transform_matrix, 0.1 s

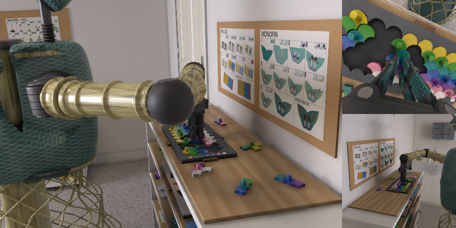R 578 -142 55, 0 -1 -100, -14 99 -1, 12. Base. Camera 329 -1420 479, 12 96 -26, 99 -13 -5
matrix: -0.990 -0.142 0.000 0.578 -0.142 0.990 -0.005 -0.142 0.001 -0.005 -1.000 0.055; gripper: 0.012
base: 0.000 0.000 0.000

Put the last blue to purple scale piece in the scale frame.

matrix: -0.990 -0.142 -0.001 0.577 -0.142 0.990 -0.007 -0.141 0.002 -0.007 -1.000 0.052; gripper: 0.000
